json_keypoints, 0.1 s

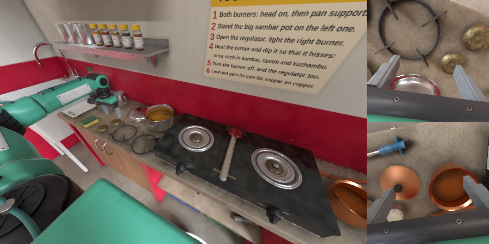R 462 -521 997, 0 0 -100, 0 100 0, 110. L 476 701 917, 0 0 -100, -14 99 0, 87. Base. Head 27 40. Camera 129 39 1364, 68 35 -64, 45 -89 0
{"right": {"points": [462.2, -521.5, 1116.7, 462.0, -586.4, 996.6, 462.0, -456.4, 996.7]}, "left": {"points": [475.0, 701.1, 1036.9, 468.3, 753.7, 916.7, 482.8, 647.7, 917.1]}, "base": [0.0, 0.0, 0.000], "head": [0.470, 0.698]}

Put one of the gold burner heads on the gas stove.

{"right": {"points": [462.4, -521.6, 1116.6, 462.2, -586.4, 996.5, 462.2, -456.4, 996.7]}, "left": {"points": [474.9, 750.3, 1020.8, 466.8, 803.5, 900.9, 483.0, 697.8, 900.6]}, "base": [0.0, 0.1, 0.000], "head": [0.467, 0.698]}
